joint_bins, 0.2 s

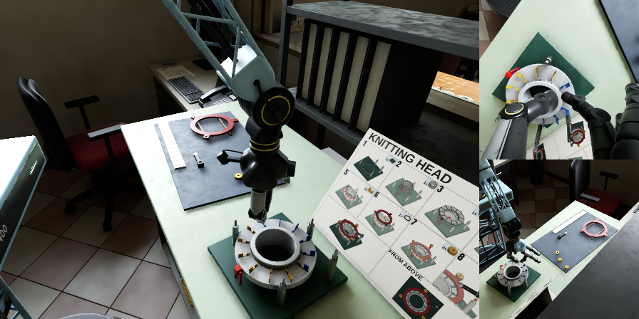R joints 14 34 12 113 -11 33 -50, 672 -42 133, 4 1 -100, 57 82 3, 7, tips 0 -16 176, 30 119 161, 0 14 178, -30 120 161. Torso joints 580. Base. Camera 476 -516 632, 23 79 -57, 96 -28 0

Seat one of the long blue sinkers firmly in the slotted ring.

151 135 153 117 116 133 65 13 128 128 128 128 129 128 128 128 128 128 129 127 128 128 128 128
